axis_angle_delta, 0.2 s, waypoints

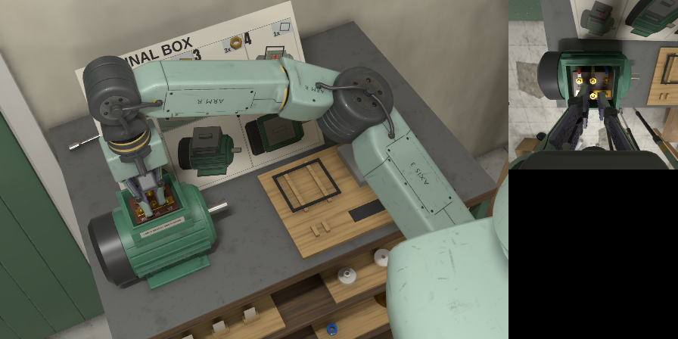R 511 464 1044, 0 0 -100, 24 -97 0, 14. Base. Camera -112 332 1855, 62 -4 -78, -17 -98 -8

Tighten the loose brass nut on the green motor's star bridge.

position: 0.0 0.0 0.4; rotation: -0.78 0.57 -0.25 0.1; gripper: 5.2
base: 0.0 0.0 0.0
